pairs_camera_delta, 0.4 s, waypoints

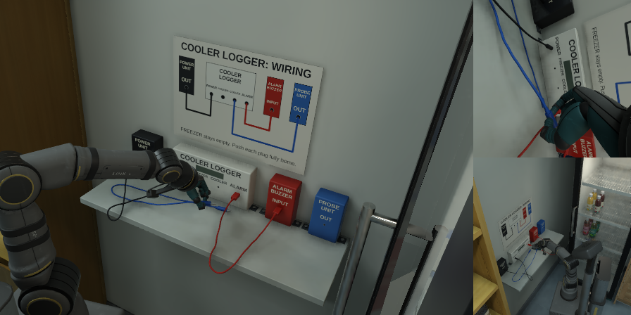R -81 126 1104, 39 83 40, 15 -49 86, 2, tips 15 28 90, 15 47 92, 6 38 53. Base. Camera 746, 7 -86 -51

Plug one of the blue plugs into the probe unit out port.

position x=-19 y=-13 z=-56 rotation rx=+1.9 ry=-13.7 rz=-7.0 grip=-2 thumb thumb_x=+1 thumb_y=+11 thumb_z=-5 index index_x=+2 index_y=-13 index_z=-7 middle middle_x=+0 middle_y=+0 middle_z=+0 | base forward=+0 left=+0 turn_left=+0.0
